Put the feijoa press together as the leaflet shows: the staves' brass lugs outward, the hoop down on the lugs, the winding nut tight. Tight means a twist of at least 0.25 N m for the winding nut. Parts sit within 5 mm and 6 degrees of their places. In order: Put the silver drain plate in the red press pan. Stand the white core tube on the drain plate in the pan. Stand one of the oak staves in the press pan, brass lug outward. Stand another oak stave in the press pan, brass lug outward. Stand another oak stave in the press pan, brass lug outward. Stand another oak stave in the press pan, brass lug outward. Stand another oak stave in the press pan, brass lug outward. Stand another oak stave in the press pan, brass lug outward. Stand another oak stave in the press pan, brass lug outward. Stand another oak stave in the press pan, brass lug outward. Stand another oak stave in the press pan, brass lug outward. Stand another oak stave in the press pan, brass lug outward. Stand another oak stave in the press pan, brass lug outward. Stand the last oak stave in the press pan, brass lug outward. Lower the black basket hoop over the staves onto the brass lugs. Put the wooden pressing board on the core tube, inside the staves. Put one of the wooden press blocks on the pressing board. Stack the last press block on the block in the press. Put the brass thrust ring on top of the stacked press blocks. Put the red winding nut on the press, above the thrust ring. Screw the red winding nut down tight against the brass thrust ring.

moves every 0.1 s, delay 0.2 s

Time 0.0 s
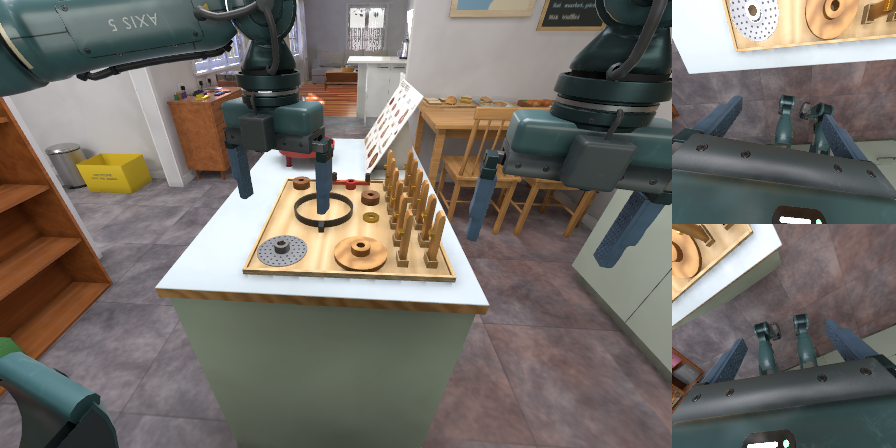C533 R552546315500600500593499464110e604503263 L481547342500600500593500464110e412505317 E521533

hold
R500498500 L500498500
R500492500e500492500 L500492500e500492500
R500485500e500484500 L500485500e500484500
R500479500e500479500 L500479500e500479500
R500474500e499478500 L500475500e501478500
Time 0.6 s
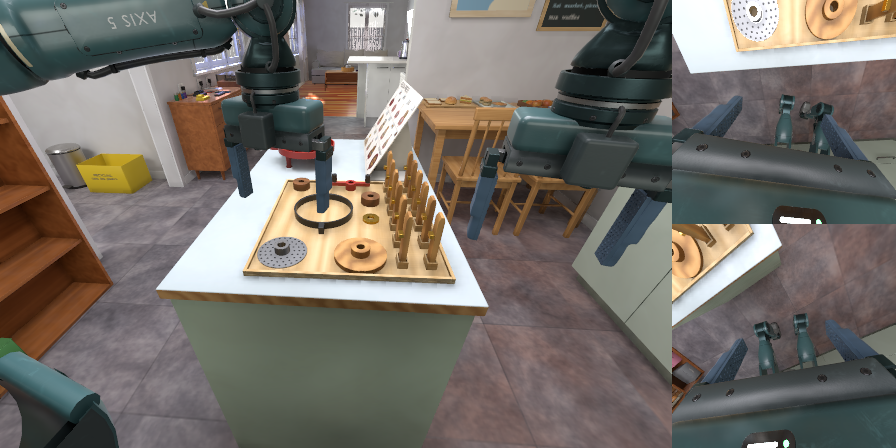C533 R552545315500600499593500464110e604504263 L481546342500600500593500464110e412506317 E521533

R500474500e499478500 L500475500e501478500
R500479500e500479500 L500479500e500479500
R500480500e500479500 L500479500e500479500
R500480500e500479500 L500479500e500479500
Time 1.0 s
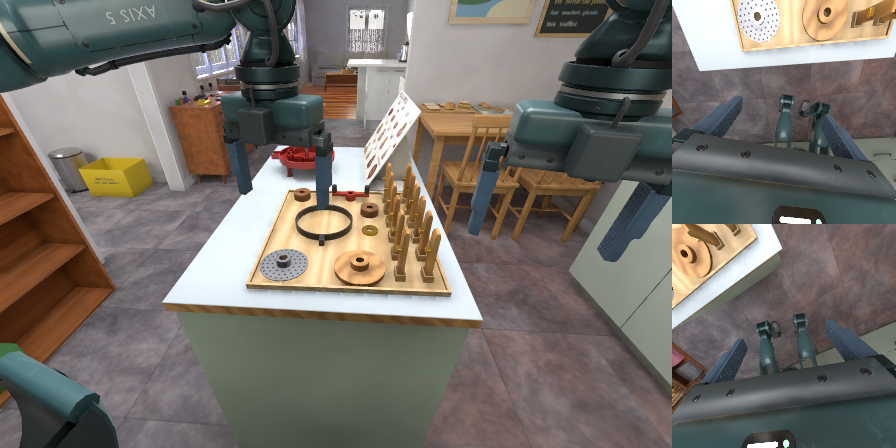C533 R552544315500600500593500464110e604503263 L481545343500600500593500464110e412505317 E521533

R500480500e500479500 L500480500e500480500
R500480500e500480500 L500480500e500480500
R500480500e500480500 L500480500e500480500
R500483500e501481500 L500483500e499481500
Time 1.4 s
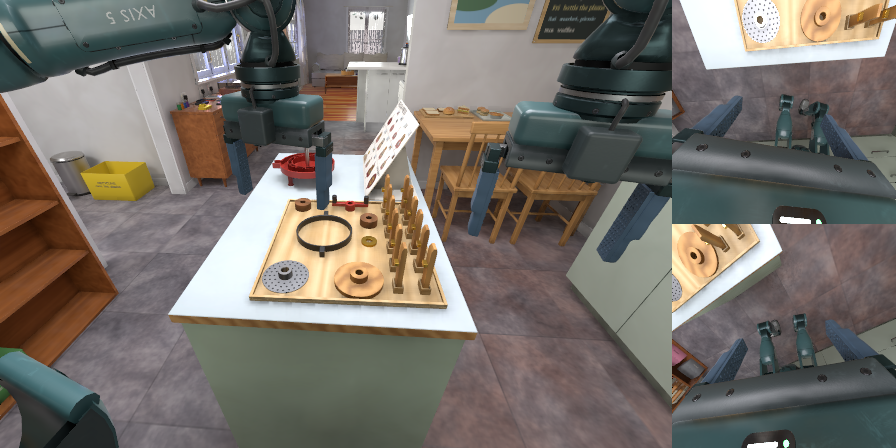C533 R552544315500600500593499464110e604503263 L481545343500600500593500464110e412505317 E521533

R500490500e502485500 L500490500e499485501
hold
hold
L500500500
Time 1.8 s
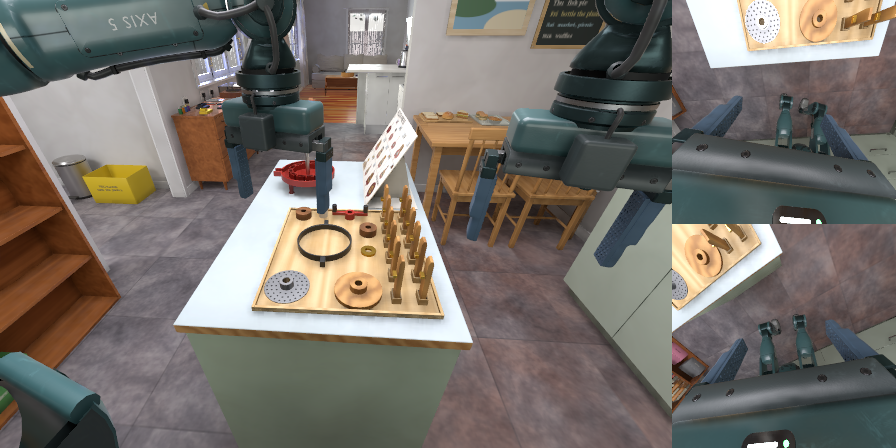C533 R552546315500600500593499464110e604503263 L481547343500600500593500464110e412505317 E521533

hold
hold
hold
B500502500
B500504501
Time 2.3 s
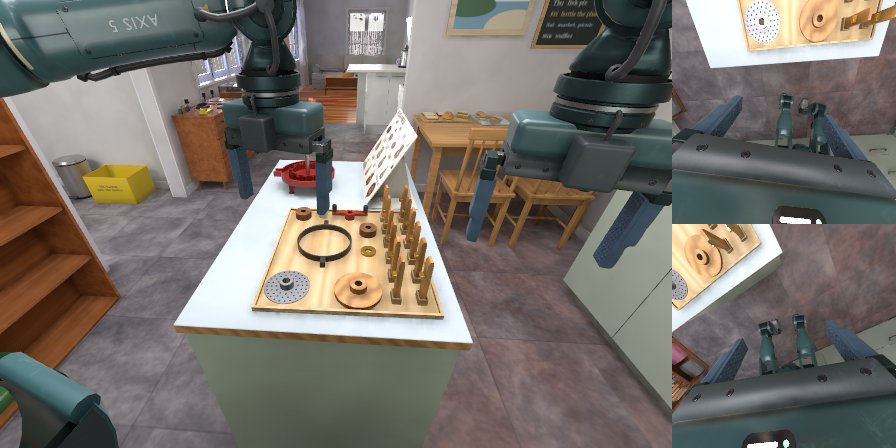C533 R552546315500600500593499464110e604503263 L481547343500600500593500464110e411505317 E521533

B501506502
B501508502
B501510502
B501512503
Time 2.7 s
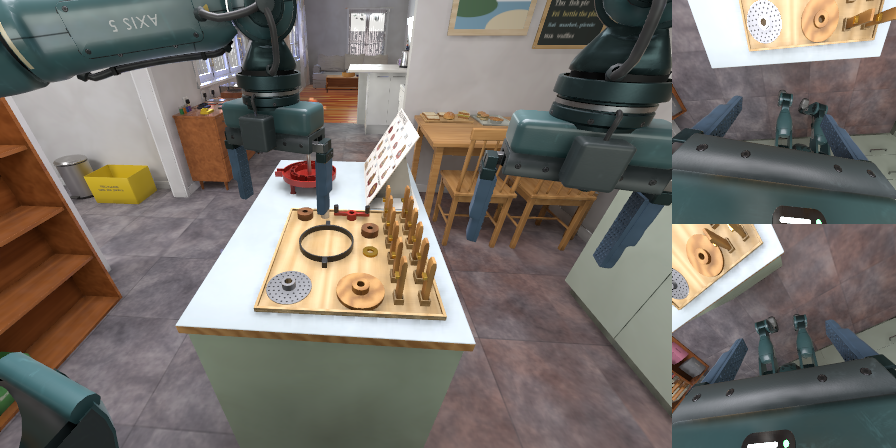C533 R552546315500600500593500464110e604503263 L481547343500600500593500464110e412505317 E521533

B502515504
B502517504
B502518504
B502520505
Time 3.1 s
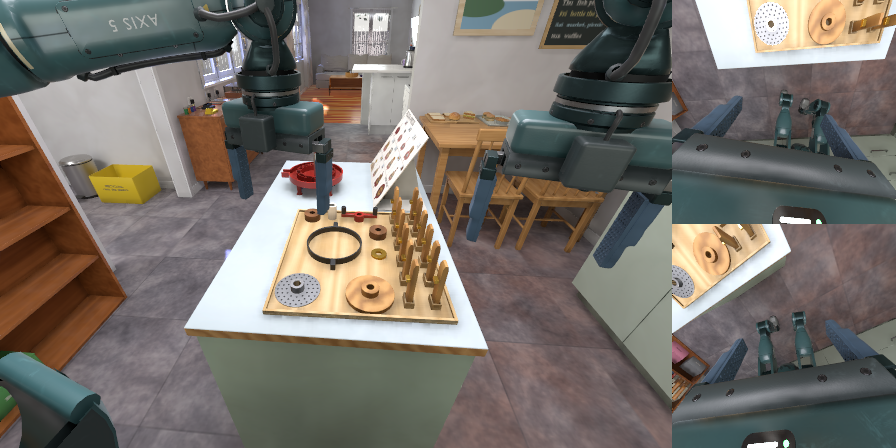C533 R552546315500600500593500464110e604503263 L481547343500600500593500464110e411505317 E521533

B503522505
B503524506
B503526506
B503527506
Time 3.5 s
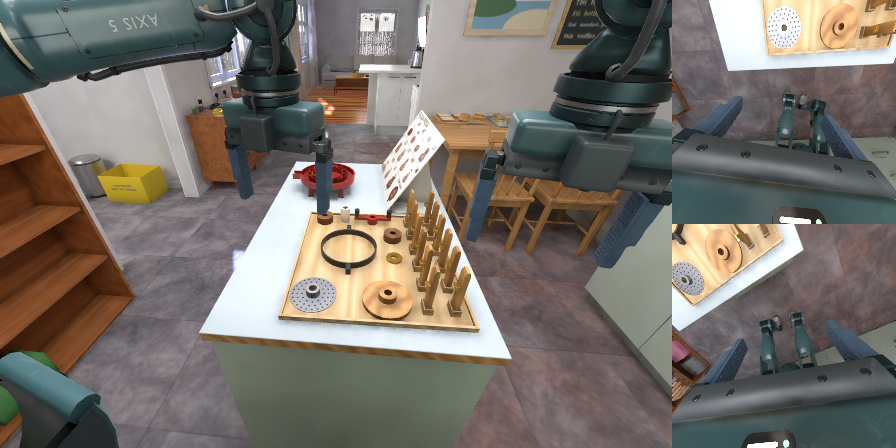C533 R552546315500600500593500464110e604503263 L481547343500600500593500464110e411505317 E521533

B503529507
B503530508
B503532508
B504533507
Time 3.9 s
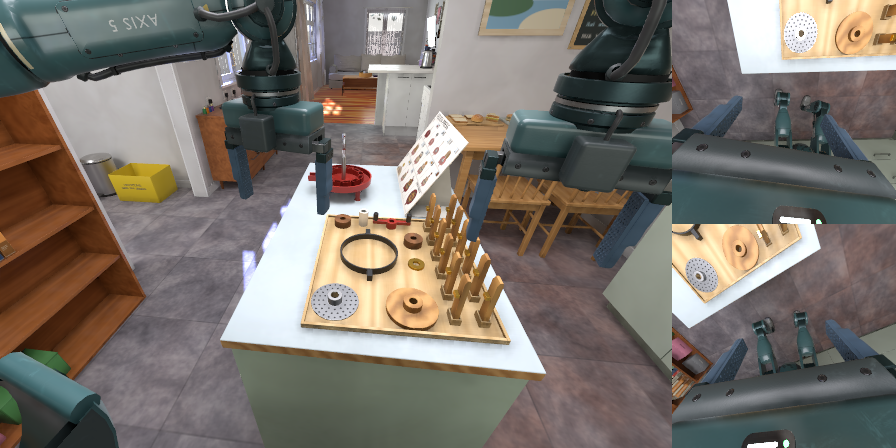C533 R552546315500600500593500464110e604503263 L481547343500600500593500464110e411505317 E521533

B504534508
B504535508
B504536509
B504537509
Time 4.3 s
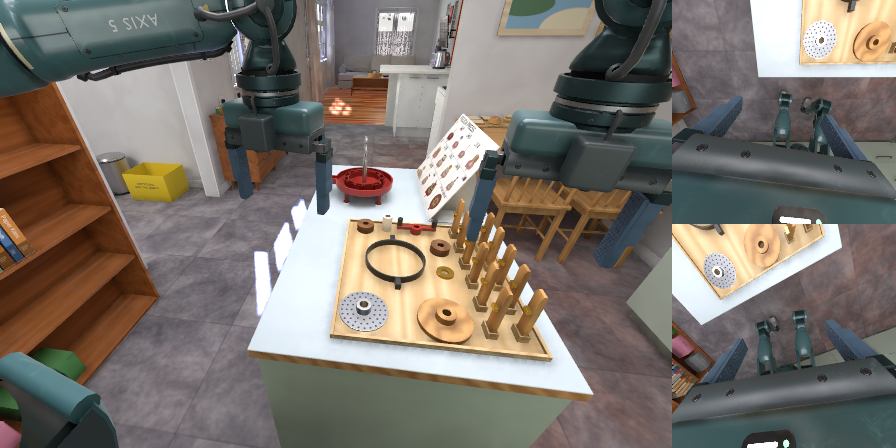C533 R552546315500600500593500464110e604503263 L481547343500600500593500464110e411505317 E521533

B504538509
B504539509
B504539509
B504539509
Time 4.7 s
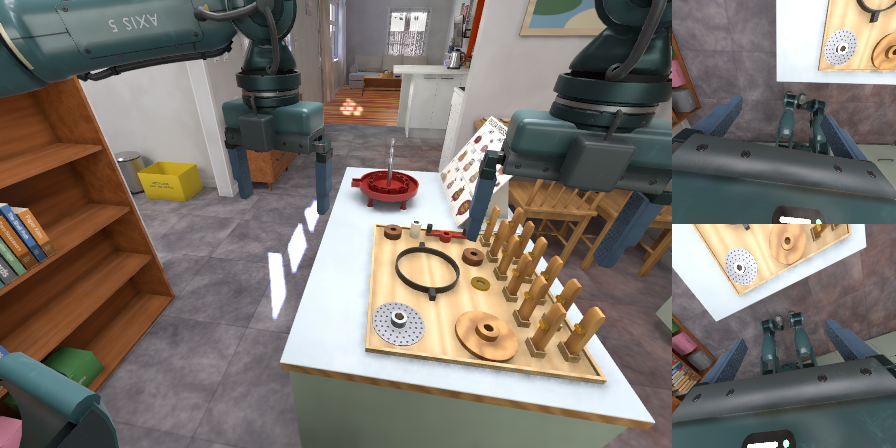C533 R552546315500600500593500464110e604503263 L481547343500600500593500464110e411505317 E521533

B504539510
B504540510
B504540509
B504539509
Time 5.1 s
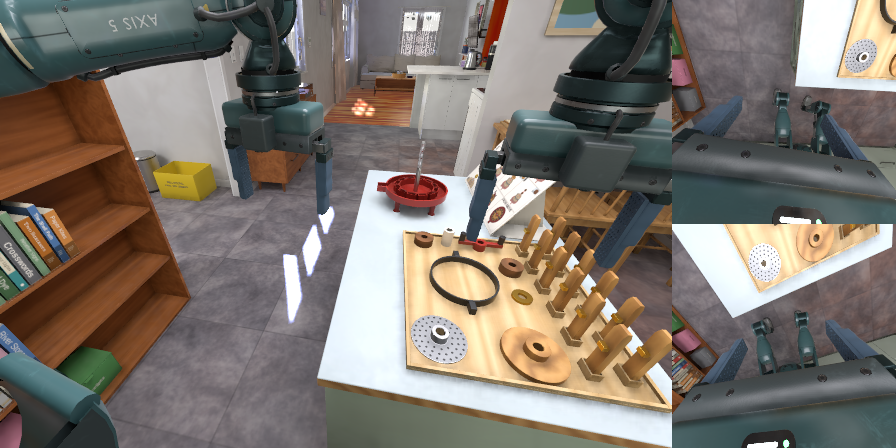C533 R552546315500600500593499464110e604503263 L481547343500600500593500464110e411505317 E521533

B504539510
B504539510
B504539509
B504538509
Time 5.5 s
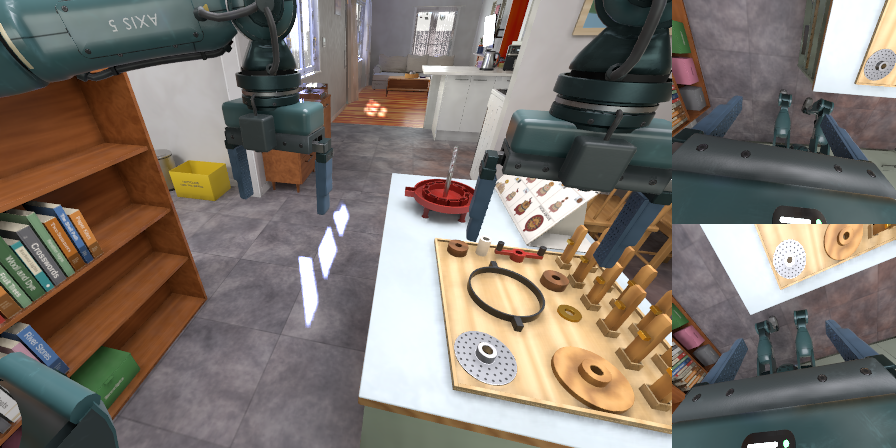C533 R552546315500600500593500464110e604503263 L481547343500600500593500464110e411505317 E521533

B504537509
B504537508
B504536508
B504535508
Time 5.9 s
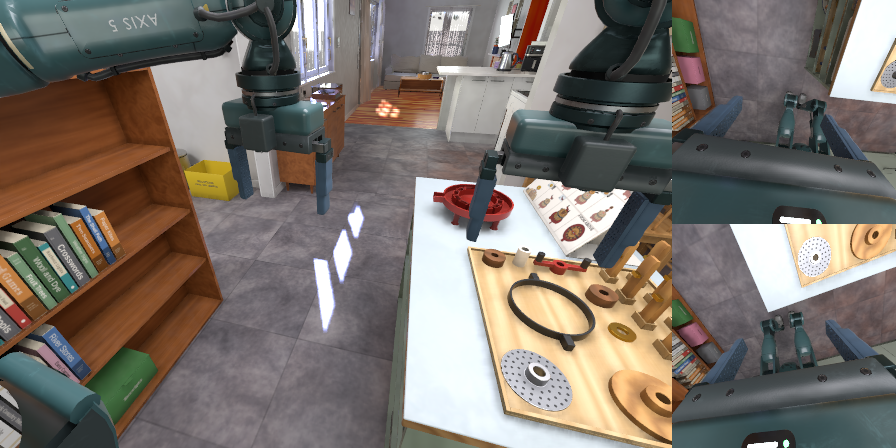C533 R552546315500600499593499464110e604503263 L481547343500600500593500464110e412505317 E521533

B504533508
B504532508
B503531508
B503530507
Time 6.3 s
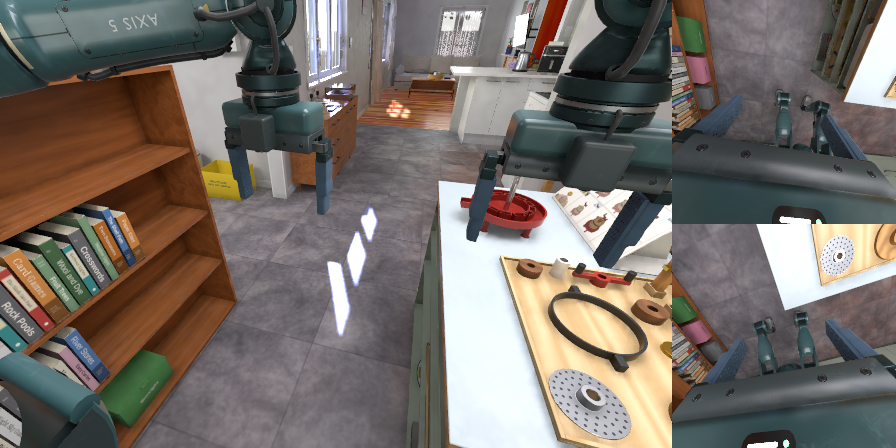C533 R552546315500600499593499464110e604503263 L481547343500600500593500464110e412505317 E521533

B503528507
B503526506
B503525506
B503523506
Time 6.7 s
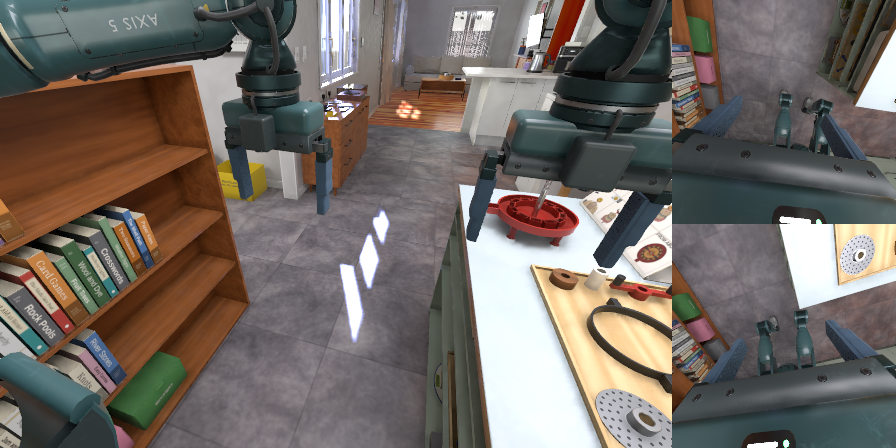C533 R552546315500600500593499464110e604503263 L481547343500600500593500464110e412505317 E521533

B502521505
B502520504
B502518504
B502515504
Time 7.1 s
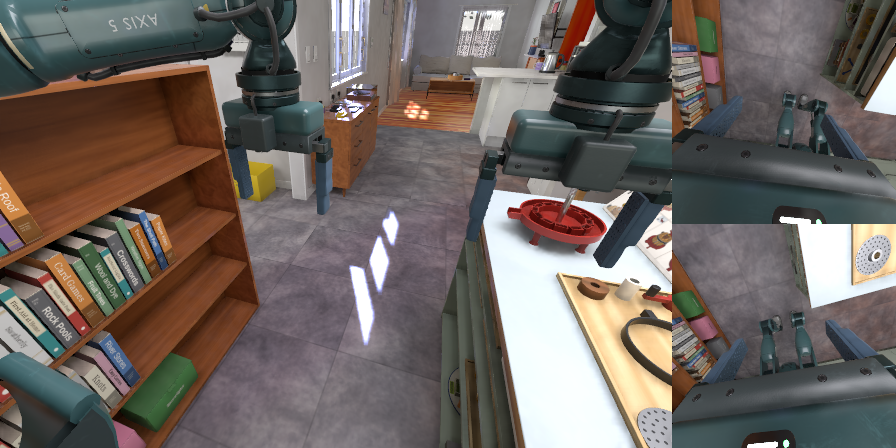C533 R552546315500600499593499464110e604503263 L481547342500600500593500464110e412505317 E521533

B501513503
B501511503
B501509502
B501507502
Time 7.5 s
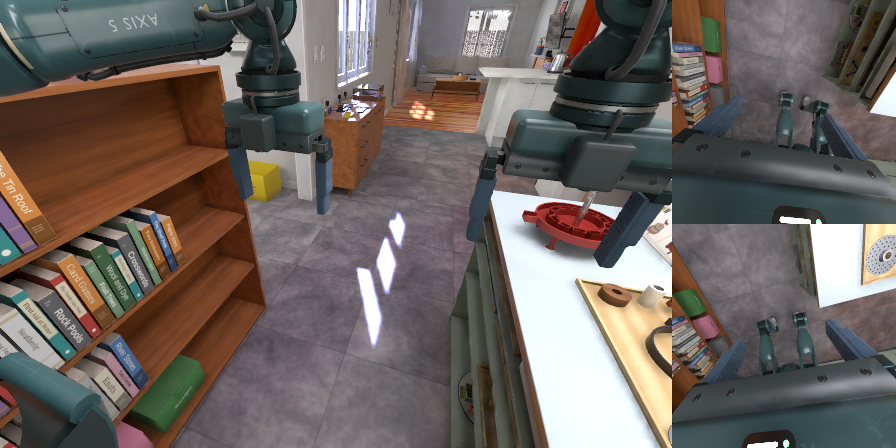C533 R552546315500600499593499464110e604503263 L481547342500600500593500464110e412505317 E521533

B501505501
B500503501
B501502500
B504503497
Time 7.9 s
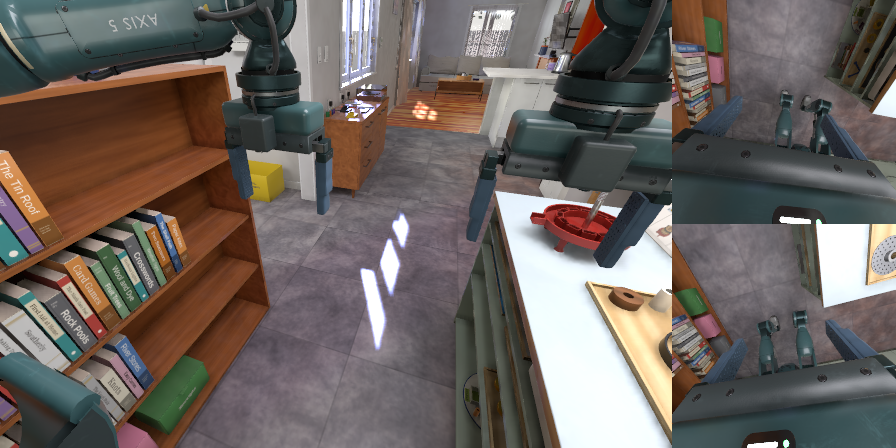C533 R552546315500600499593499464110e604503263 L481547343500600500593500464110e412505317 E521533

B510506492
B517510488
B523514484
B528517480
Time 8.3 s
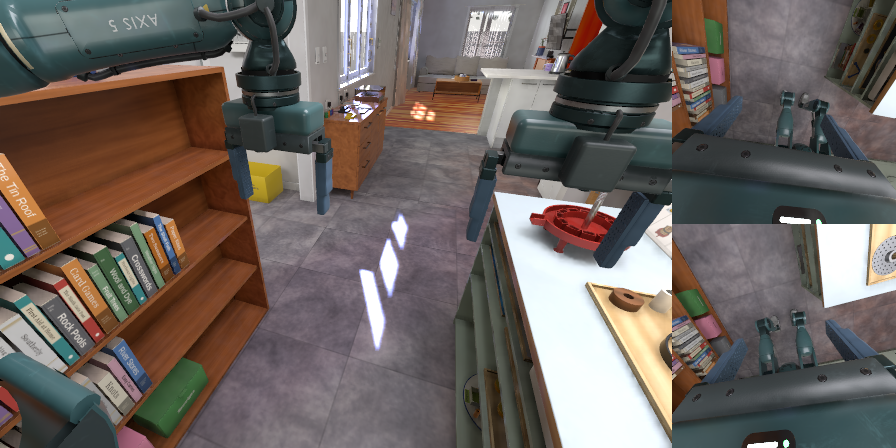C533 R552546315500600500593500464110e604503263 L481547343500600500593500464110e411505317 E521533

B533520476
B538523473
B543525470
B548528467
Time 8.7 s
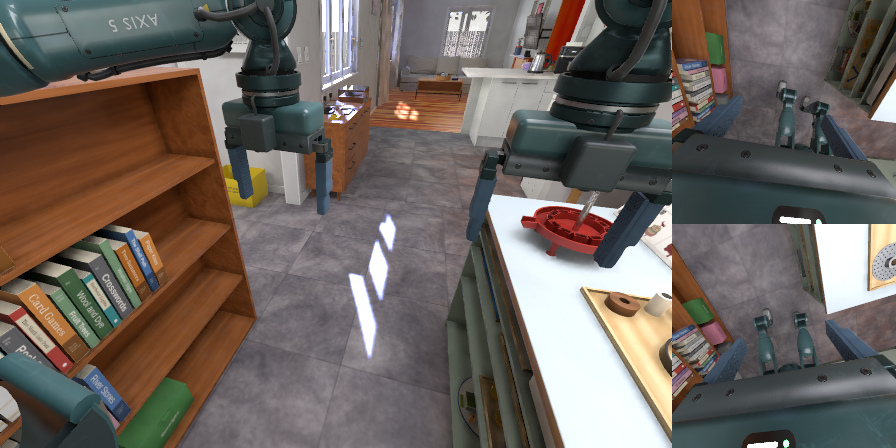C533 R552546315500600500593500464110e604503263 L481547343500600500593500464110e412505317 E521533

B551530464
B554531461
B557532460
B559534458
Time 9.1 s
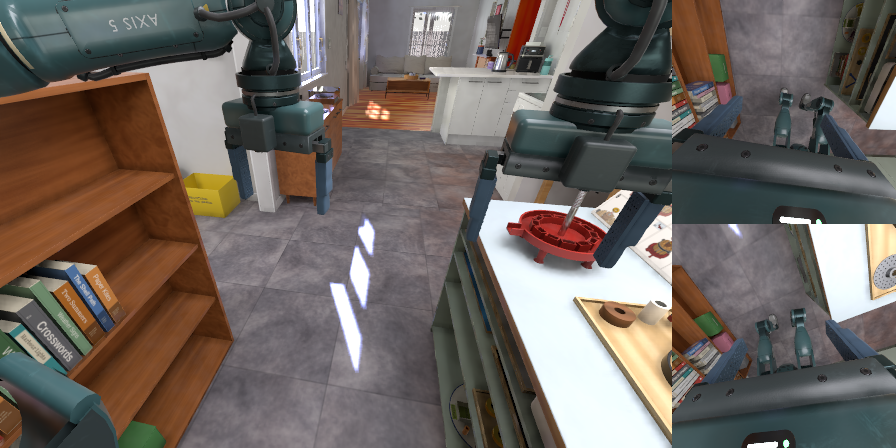C533 R552546315500600500593500464110e604503263 L481547343500600500593500464110e412505317 E521533

B560535457
B561535457
B562535457
B561535457
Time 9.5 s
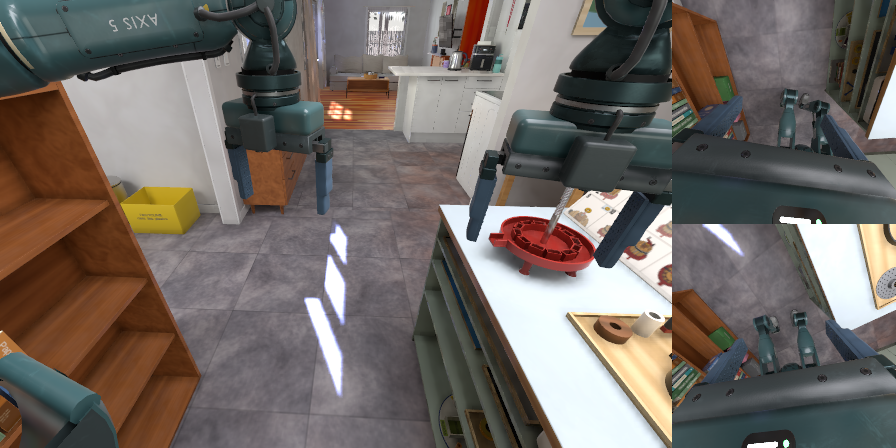C533 R552546315500600500593500464110e604503263 L481547343500600500593500464110e412505317 E521533

B560534458
B558533459
B556532460
B553531462
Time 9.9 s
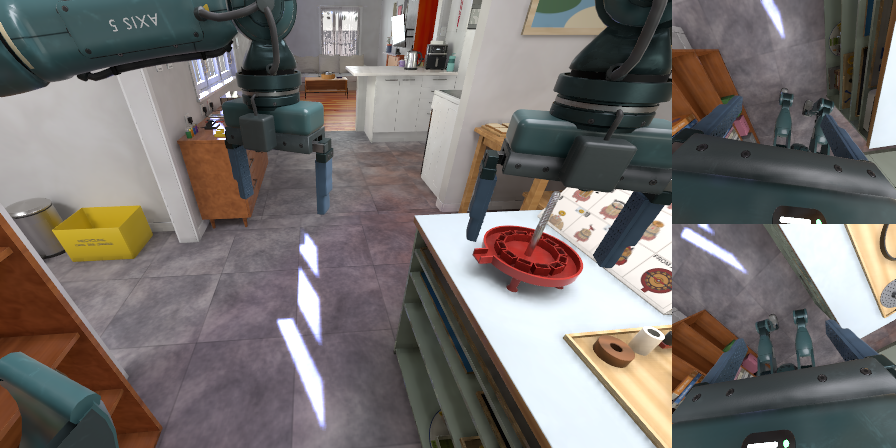C533 R552546315500600500593499464110e604503263 L481547343500600500593500464110e412505317 E521533

B550529465
B546527467
B541525470
B537522474
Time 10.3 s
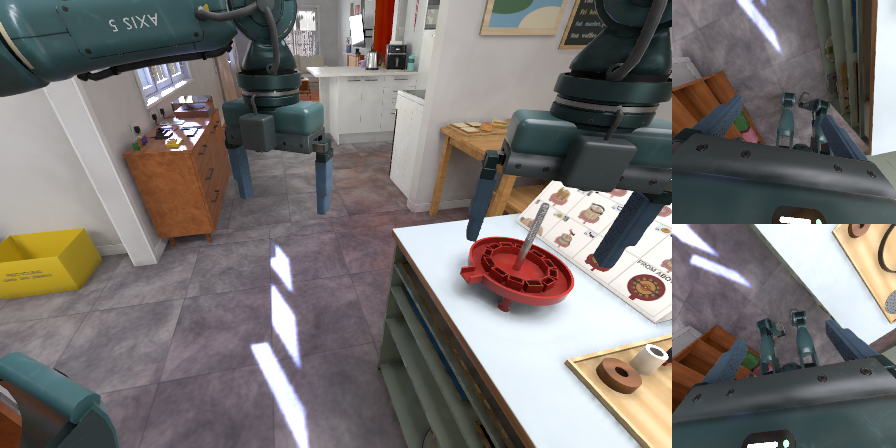C533 R552546315500600499593499464110e604503263 L481547342500600500593500464110e412505317 E521533

B532519478
B526516481
B521513485
B515509489
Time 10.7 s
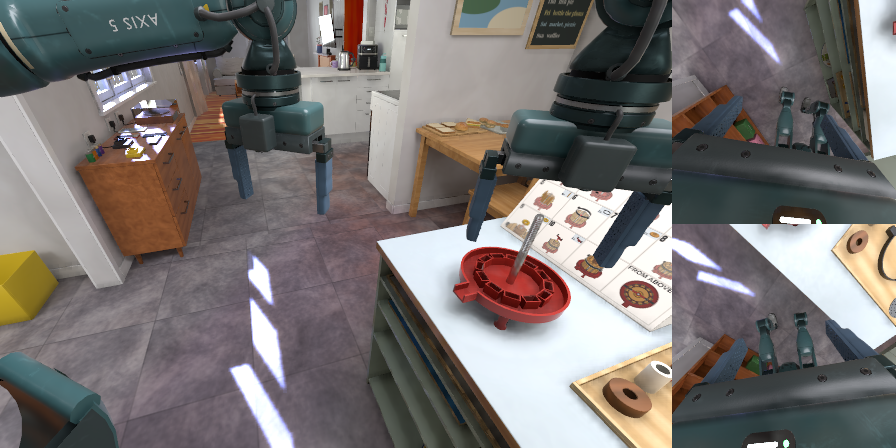C533 R552546315500600499593499464110e604503263 L481547342500600500593500464110e412505317 E521533

B509505494
hold
hold
hold
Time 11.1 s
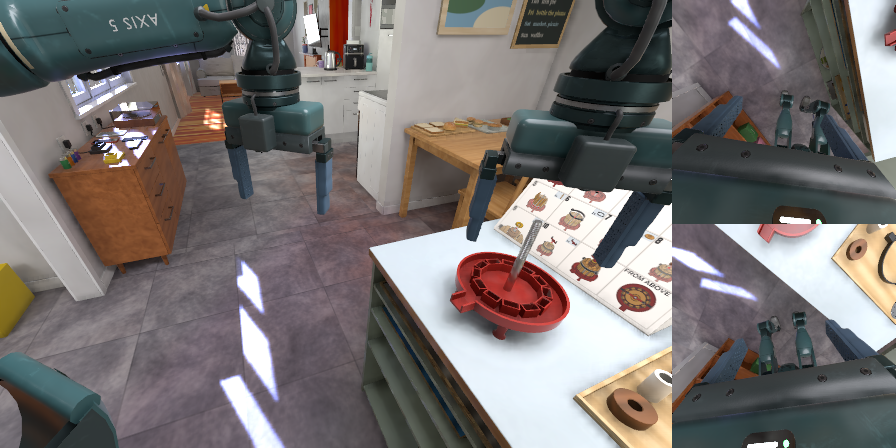C533 R552546315500600499593499464110e604503263 L481547342500600500593500464110e412505317 E521533

hold
hold
hold
hold
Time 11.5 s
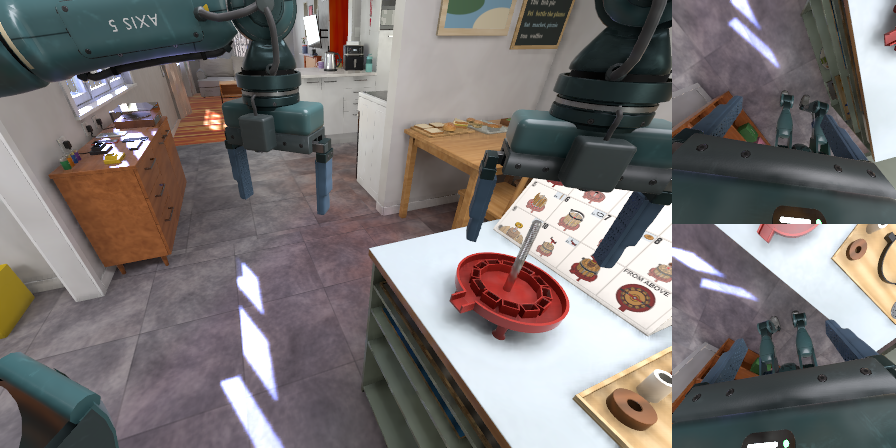C533 R552546315500600500593499464110e604503263 L481547343500600500593500464110e412505317 E521533

E492501
E470503
E439507
E407510
E379513
